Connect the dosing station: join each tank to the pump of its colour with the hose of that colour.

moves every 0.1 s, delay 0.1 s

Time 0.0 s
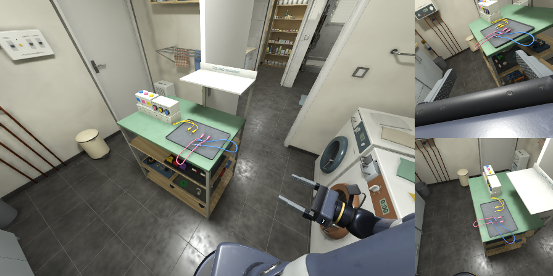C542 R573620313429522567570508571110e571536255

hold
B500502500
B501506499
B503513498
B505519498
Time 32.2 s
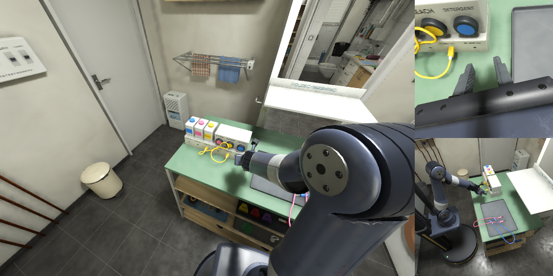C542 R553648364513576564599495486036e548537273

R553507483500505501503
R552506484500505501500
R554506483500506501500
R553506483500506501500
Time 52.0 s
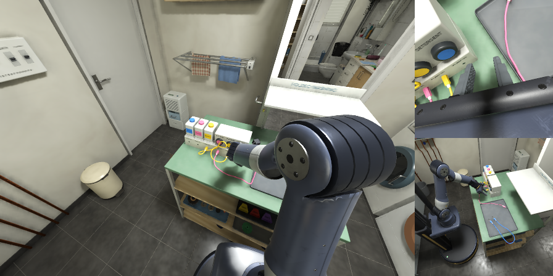C542 R557648365542578547573502432036e542540281

R557507491499518501503
R556509496499519501500
R554510504499519501500
R545511519498518501500
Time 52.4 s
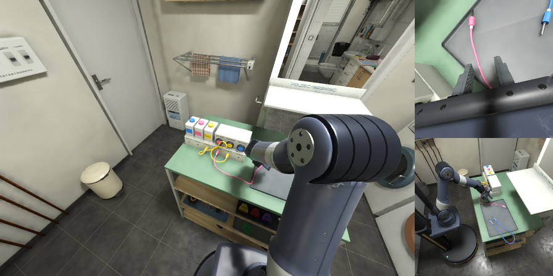C542 R582652363551580532551502414039e550542285

R536512533498517501503
R524511538499516501500
R515509535500513500500
R507505525500508500500
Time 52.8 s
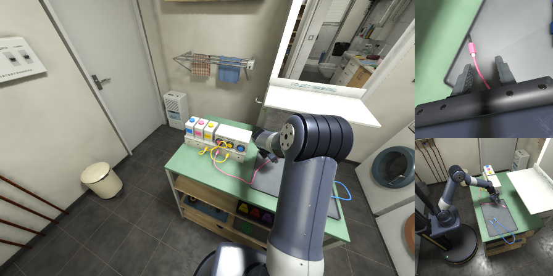C542 R595657376556581517528500404042e556552301

R504502515500504500500
R502500507
hold
hold
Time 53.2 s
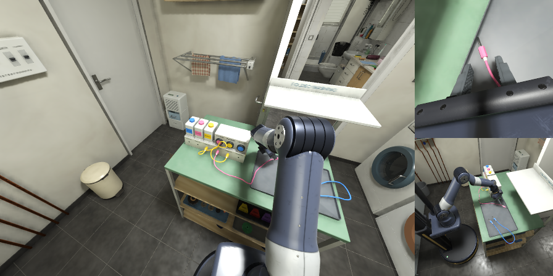C542 R597659383557581513523500403042e557558308

hold
R505503500500498500497
R510508501501496499494
R515514502501494499500
R516517503501493499500
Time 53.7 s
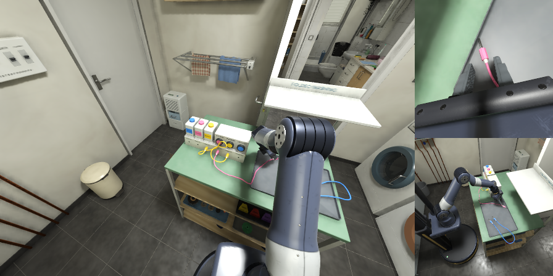C542 R599661383557581515526500403036e558559309

R514517503500495499500
R510514502500498499500
R506509501
R504505500
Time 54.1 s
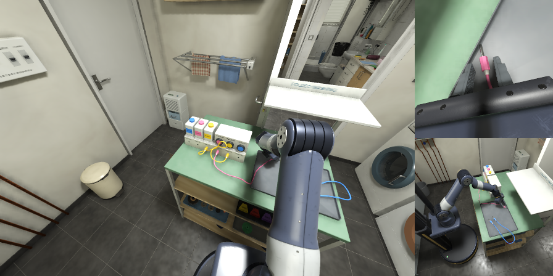C542 R605669385557580519533500405036e561563312

hold
hold
R500499499500500500464
hold
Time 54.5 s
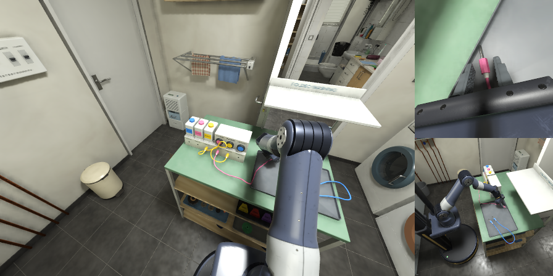C542 R606670385557580520533500405035e562564313

hold
hold
hold
hold
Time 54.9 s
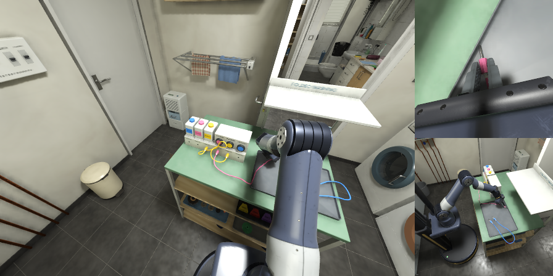C542 R606670385557580519533500405015e562564313

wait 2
R499493499
R497485499
R493473496
R489463493
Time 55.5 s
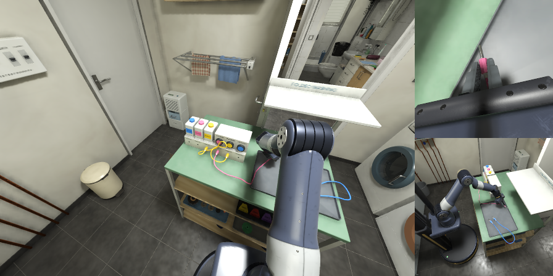C542 R605667385557580519533500405015e561562311

R484457486
R481457479500499500500
R478459474501496499500
R475462472501493499500
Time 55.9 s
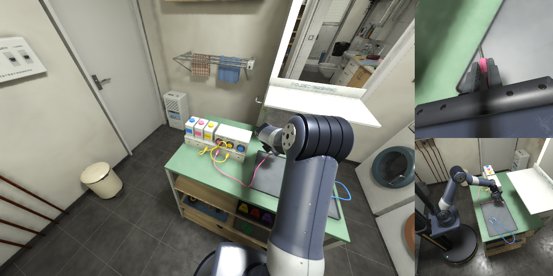C542 R597647378557580521534500406015e555548295

R469467473501491499500
R462473475501490499500
R456482481501490499500
R452490486501490499500
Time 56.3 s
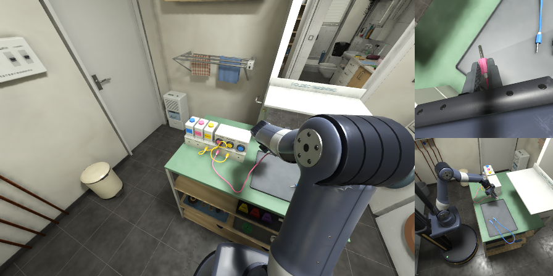C542 R583634368555578531547502412015e549539278

R448497491501489499500
R447502495501489499500
R447507498501489499500
R446509499501489499500
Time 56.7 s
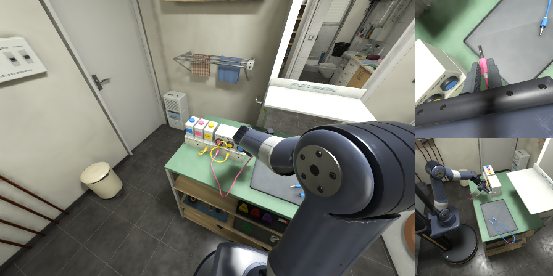C542 R563633364552576539559502419015e545537274

R446510500501489499500
R448510502501489499500
R447511504501489499500
R447512505501489499500
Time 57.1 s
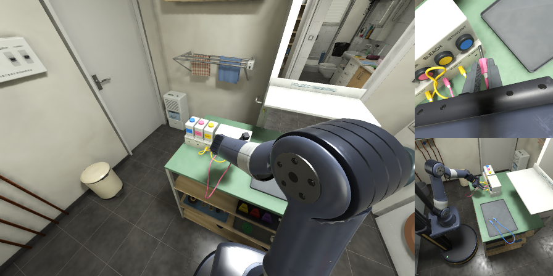C542 R539637364546574549571501430015e538539275

R449513508501489499500
R451513511502489499500
R450514515502489499500
R451514519501489499500
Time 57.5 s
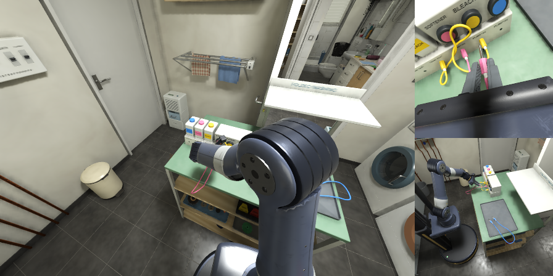C542 R517643367539572557582501442015e528543281

R454514523501489499500
R456513526502490500500
R459513528501493500500
R462514529501495500500
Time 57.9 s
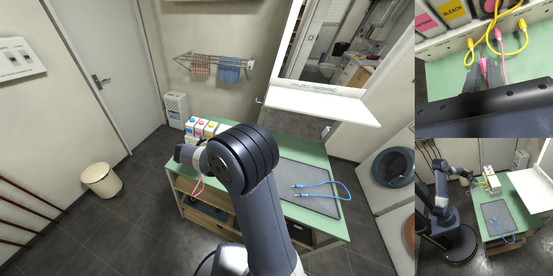C542 R493650378530570564590500457015e514554292

R469517530
R480518528
R491519524
R500517518
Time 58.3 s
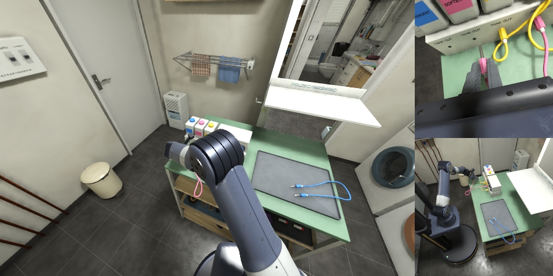C542 R481657389529570565592500460015e507563299

R504511512
R504506506
R502502502
R501500500
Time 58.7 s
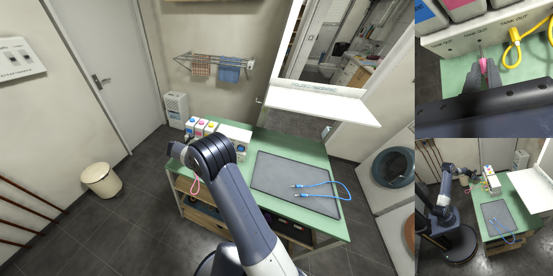C542 R481663395528570566592500460015e506569304

hold
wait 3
R501499500
R502499502
R503499504499500500500
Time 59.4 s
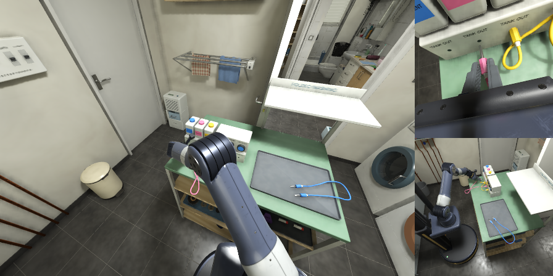C542 R482663396528570566592500460015e506569304

R504499505
R504499505
R503499504
R503499504
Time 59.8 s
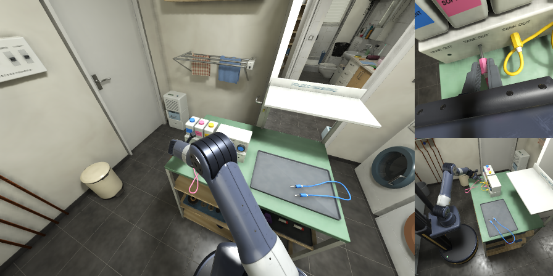C542 R483663398528570565592500460015e507570305

R503499504
R503499504
R503499504
R503499505
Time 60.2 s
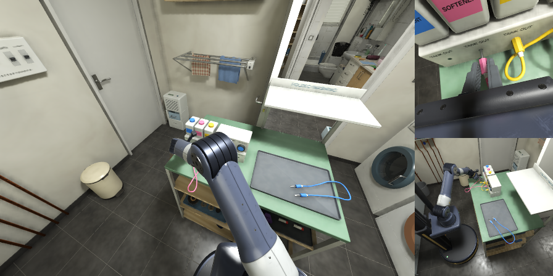C542 R484663400528571565592500460015e507571306

R504499506
R504499507
R504499506
R504499506
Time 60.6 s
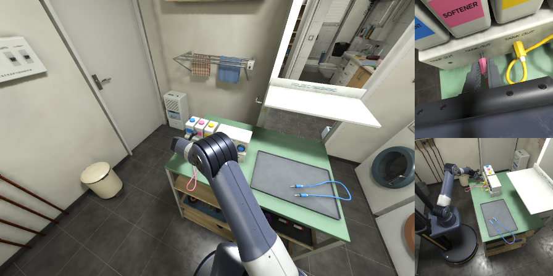C542 R485663402528571565592500460015e508571308

R505499508
R506499510
R506499512
R507499513
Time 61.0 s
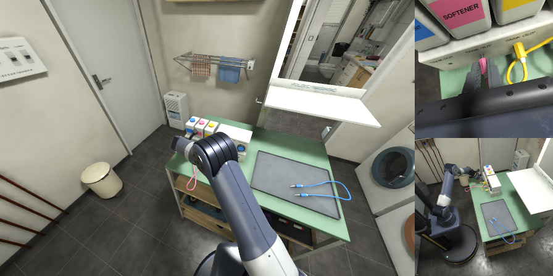C542 R485663404528571564592500460015e508572309

R507499512
R505499508
hold
hold
R502499502
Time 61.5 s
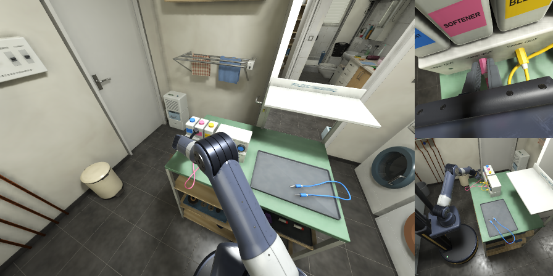C542 R486663405528572564592500460015e509573309

R500499499
R500499498
hold
hold
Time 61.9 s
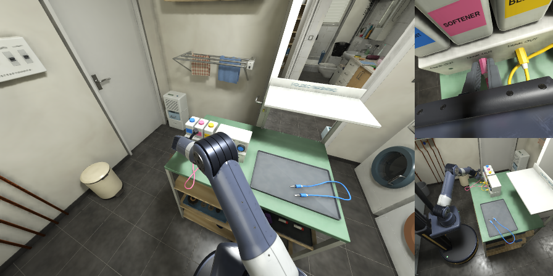C542 R485663405528571565592500460015e508572308

R501499499501500500516
R501498499
R499495496500498498500
R498491493500496497500
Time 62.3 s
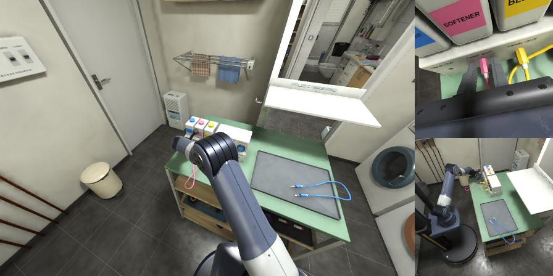C542 R486663405528570566592500461031e508572308

R495485489501492495500
R493478485502488494500
R491475483502484495500
R490475482502482496500
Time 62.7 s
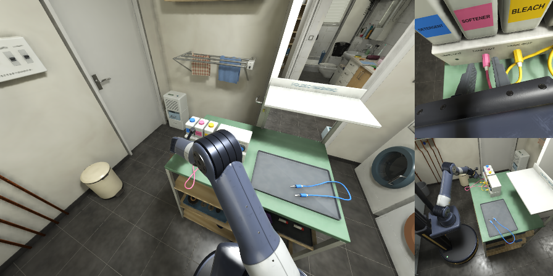C542 R482654399521567572597493478031e510564301

R491475480502482496500
R494475479502482496500
R504477477502482496500
R516482476501482496503
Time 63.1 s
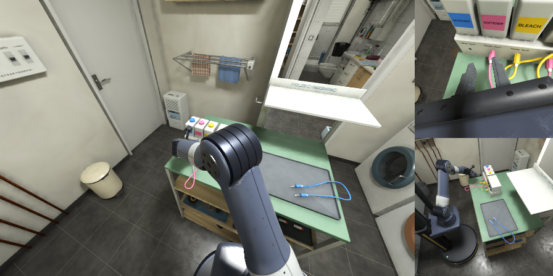C542 R480645391507564577599488502031e514555294

R530491477499482495500
R540500478497482494500
R547505479497483494500
R549506480497484494500
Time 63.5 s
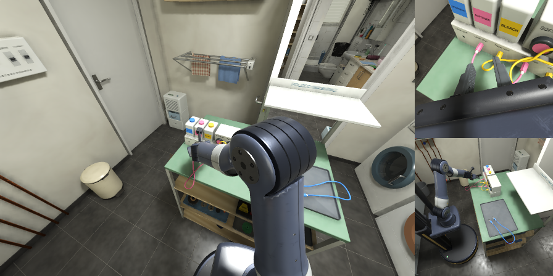C542 R494642382491565575594480529034e527545285

R550507479497485495500
R549507478496486496500
R550508478496486497500
R549508479497487498503
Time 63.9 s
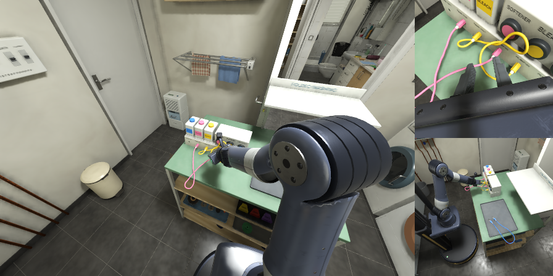C542 R515645373479570568583476551034e540540279

R550508478496489498500
R551507478496489499500
R551506479496489500500
R549507479496490501500
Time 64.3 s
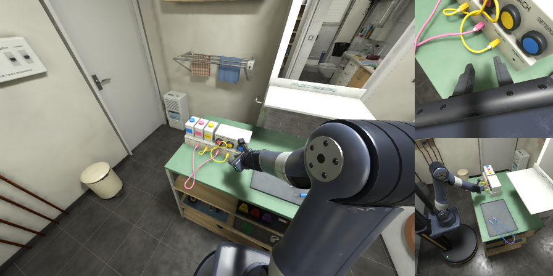C542 R537648364468574560572477566037e551538276

R549507479496490501500
R550507479496490501500
R550506480497490502500
R550506480497489503503
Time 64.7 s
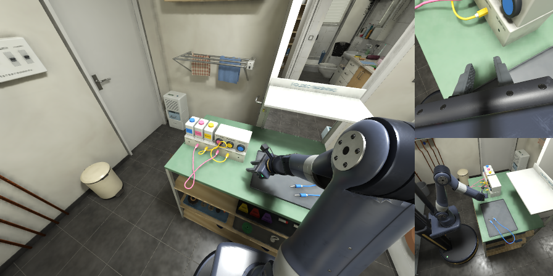C542 R559651355458576550561483578037e561539277

R550506480497488503500
R550506479497487502500
R551506479497486502500
R550505480498485503500
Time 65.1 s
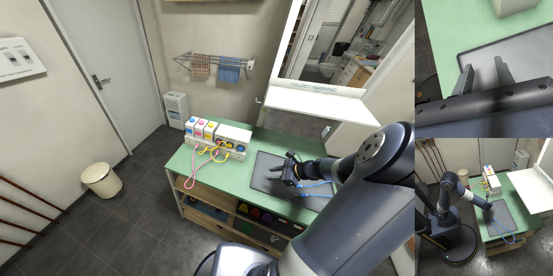C542 R584654345445575536543489590040e580546281

R549506480498484503500
R549506479497483502500
R550506479497483502500
R550506479496483502503
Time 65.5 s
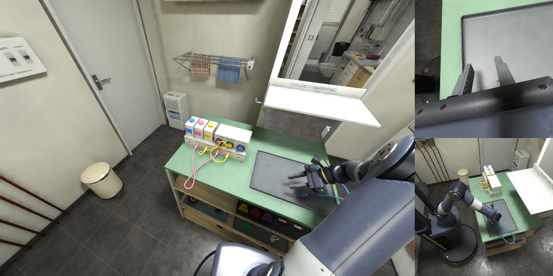C542 R606656335434573518520494598040e596556284

R544505482496484501500
R537504485497486500500
R525503490498491500500
R515503495498495500500
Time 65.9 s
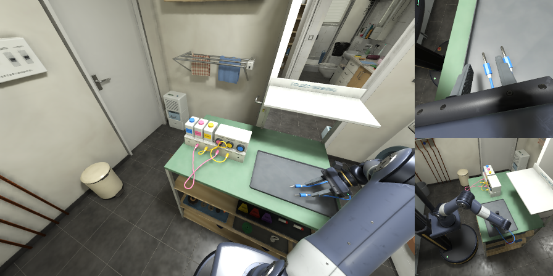C542 R621658329432573502501499600043e604564286

R506501498
hold
hold
hold
hold
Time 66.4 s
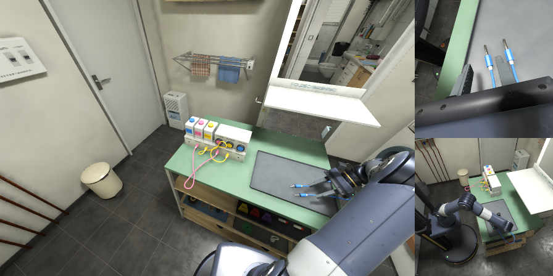C542 R624658328431573499498500600043e607567287

hold
R498500500
hold
R499499500
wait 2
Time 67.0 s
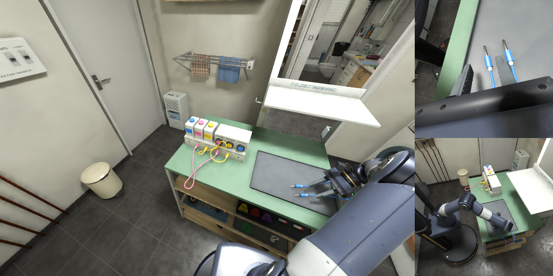C542 R623658328432573499499500600043e607567287

R498505501500499500497
R495511502500499500493
R493517502
R491519501
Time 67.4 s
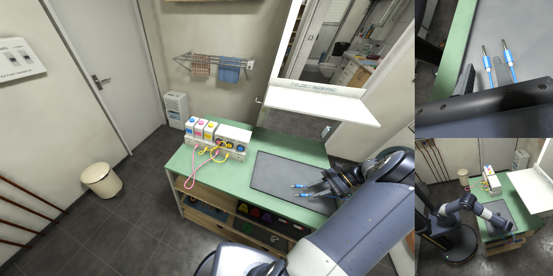C542 R622662329432573498498500600036e607568288

R491517501
R492513501
R495508500
R497505499
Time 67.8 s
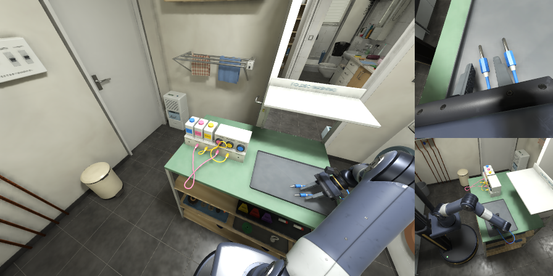C542 R618669329431573498498500600036e608571291

hold
hold
R499499499500500500464
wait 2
R500499500
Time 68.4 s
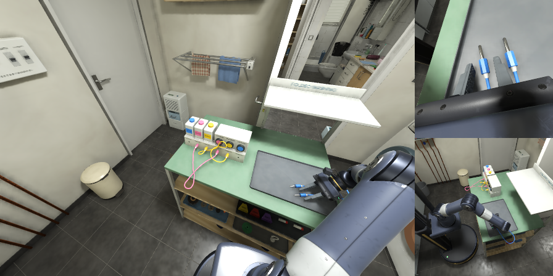C542 R618670329431573498498500600036e608571291

hold
hold
hold
hold
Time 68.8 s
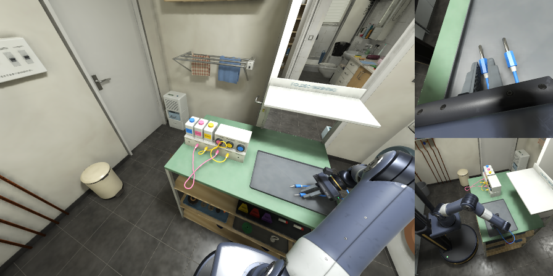C542 R618670329431573498498500600015e608571291

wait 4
R500500498
hold
hold
hold
R498496500500502500500
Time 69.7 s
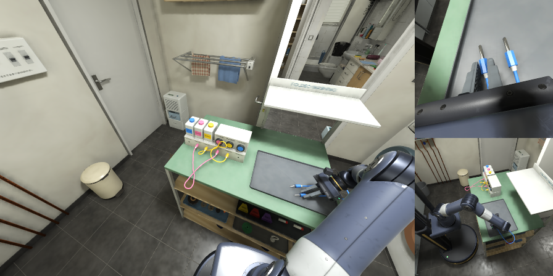C542 R618670329431573498498500600015e608571291

R497492501500505500500
R496485502499509500500
R495480503499513499500
R491478505500516497500
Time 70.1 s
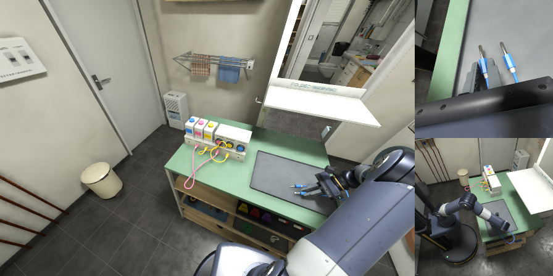C542 R617664330432573506511501599015e605566287

R488479507501517496500
R484483508500518495500
R481487509500518495500
R477491510499518496500
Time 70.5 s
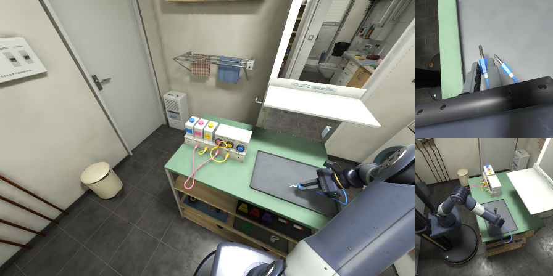C542 R610657334442578524537499593015e595554281

R476495510499518497500
R475498510498518498500
R475500510498518498500
R473500511498518498500
